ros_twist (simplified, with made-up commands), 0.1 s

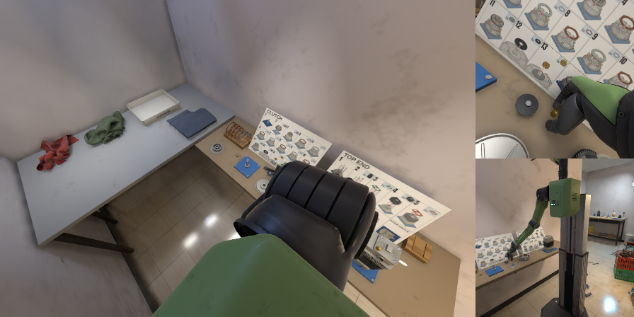R 223 -588 15, 1 1 -100, 9 -100 -1, 17, tips 15 24 124, 15 69 125, 6 43 74, -10 41 66. Base. Head -49 54. Camera 98 -55 875, 38 -44 -81, -75 -66 0

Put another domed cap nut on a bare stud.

twist: {linear: {x: -0.014, y: -0.015, z: 0.001}, angular: {x: 0.00, y: 0.00, z: 0.00}}
gripper: {position: 0.017}
thumb: {thumb_x: 0.000, thumb_y: 0.000, thumb_z: 0.000}
index: {index_x: 0.000, index_y: 0.000, index_z: 0.000}
middle: {middle_x: 0.000, middle_y: 0.000, middle_z: 0.000}
ring: {ring_x: 0.000, ring_y: 0.000, ring_z: 0.000}
cmd_vel: {linear: {x: 0.000, y: 0.000}, angular: {z: 0.00}}
head: {pan: 0.00, tilt: 0.00}
